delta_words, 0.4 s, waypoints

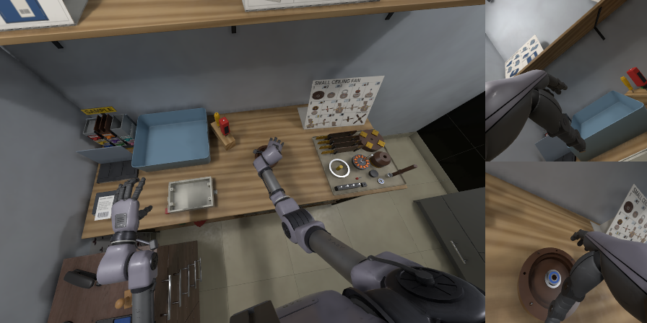R 151 850 432, -5 100 3, 37 -1 93, 96, tips 15 -37 107, 29 131 106, 5 132 107, -19 130 104, -45 123 84. L -355 587 128, -10 71 70, 10 71 -70, 96, tips 15 12 123, 26 -105 124, 5 -106 125, -16 -106 122, -40 -102 103. Base. Head -18 66. Camera 915, 0 91 41, 100 0 0

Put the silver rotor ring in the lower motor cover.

R right 48 up 47 near 9 ccw 3 close 1t500508508i498488509m500489508r502490509l502493509 Lt500500500i500500500m500500500 B500500500 E501500
